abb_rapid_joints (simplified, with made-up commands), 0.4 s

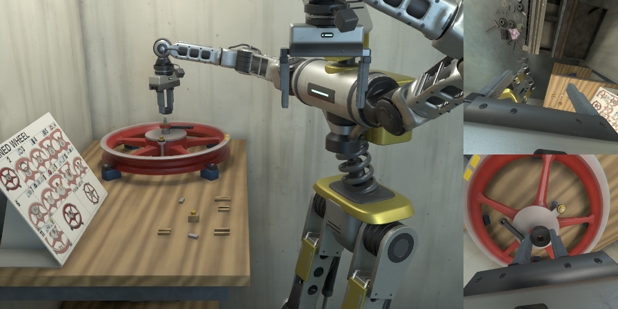R joints 71 91 -61 73 -92 100 -143, 326 -626 206, 0 1 -100, 82 57 1, 35. L joints 161 60 -126 95 -55 115 -85, 340 350 433, 0 0 -100, 89 -46 0, 110. Torso joints 465. Base. Camera 799 1035 616, -38 -87 -32, -92 40 -1
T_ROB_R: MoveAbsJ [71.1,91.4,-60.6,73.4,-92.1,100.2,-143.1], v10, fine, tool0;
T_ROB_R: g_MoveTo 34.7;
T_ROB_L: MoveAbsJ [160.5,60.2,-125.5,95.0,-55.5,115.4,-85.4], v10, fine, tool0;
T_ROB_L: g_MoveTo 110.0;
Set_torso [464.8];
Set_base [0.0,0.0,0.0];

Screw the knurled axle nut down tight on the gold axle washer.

T_ROB_R: MoveAbsJ [70.0,89.3,-60.4,64.7,-94.4,98.5,-152.3], v100, fine, tool0;
T_ROB_R: g_MoveTo 0.9;
Set_base [0.2,0.0,0.0];
